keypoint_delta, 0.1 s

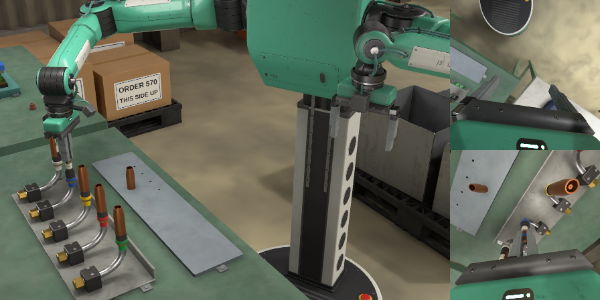R -424 720 1326, 0 100 0, -19 0 -98, 8. L 286 552 1086, 0 100 0, 85 0 -52, 110. Base. Camera 884, 0 47 88, 100 1 0

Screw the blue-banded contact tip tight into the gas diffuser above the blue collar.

R500500500507500488493500512 L500500500 B500500500
